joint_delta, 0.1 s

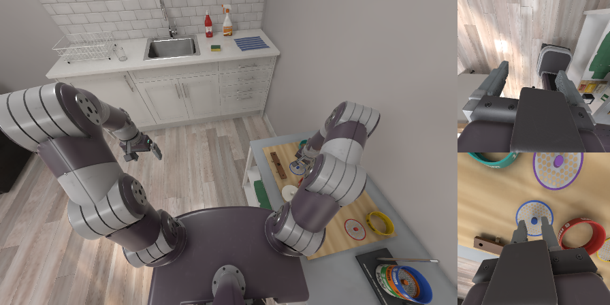R joints 34 35 32 93 -20 9 36, 405 -433 62, 13 -16 -98, -77 -64 0, 30. L joints 23 16 14 109 0 41 -23, 390 330 232, 0 0 -100, 0 -100 0, 94. Torso joints 759. Base. Camera 13 -5 803, 55 -3 -83, -6 -100 0

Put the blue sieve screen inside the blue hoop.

R500503502496498499503500 B500500500
